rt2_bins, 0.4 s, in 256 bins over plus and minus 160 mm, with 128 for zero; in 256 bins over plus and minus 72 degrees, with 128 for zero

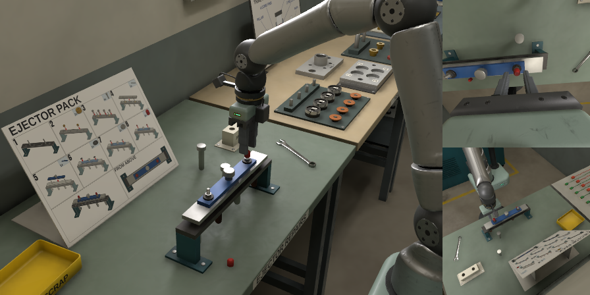R 515 -131 166, 0 0 -100, 0 -100 0, 30. Camera 11 841 795, 44 -74 -50, -86 -52 1

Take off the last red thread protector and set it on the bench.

0 128 127 116 128 128 128 185
